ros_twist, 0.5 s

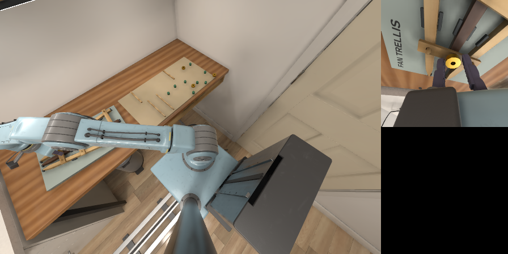R 580 484 936, 0 1 -100, -89 -45 0, 31. Base. Camera -17 140 1545, 30 -32 -90, -72 -69 0

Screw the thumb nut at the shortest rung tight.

twist: {linear: {x: -0.028, y: 0.015, z: 0.000}, angular: {x: 0.01, y: -0.02, z: 2.07}}
gripper: {position: 0.031}
cmd_vel: {linear: {x: 0.000, y: 0.000}, angular: {z: 0.000}}
